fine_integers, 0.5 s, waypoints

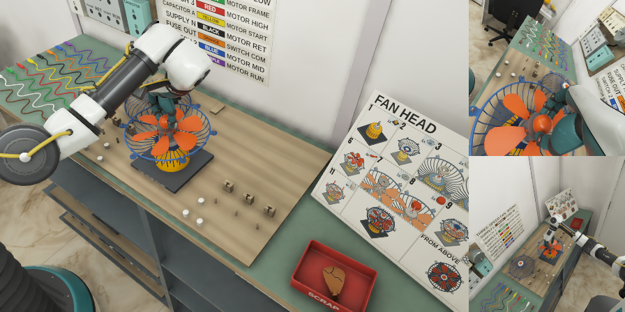R 490 -460 167, 0 0 -100, 43 90 0, 27, tips 16 26 124, 24 67 125, 7 68 125, -10 42 56, -22 42 51. Base. Camera -34 -890 731, 62 29 -72, 44 -90 1
48968,-46043,16693,-6990,-30600,20,2673,1574,2578,12415,2394,6739,12524,652,6762,12500,-969,4203,5609,-2177,4188,5079,0,0,0

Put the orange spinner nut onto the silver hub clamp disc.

48891,-46072,16498,-18044,-25697,21,1211,1653,4183,12006,2254,6002,12362,613,5997,12280,-990,4179,5639,-2142,4191,5066,3,-6,-1
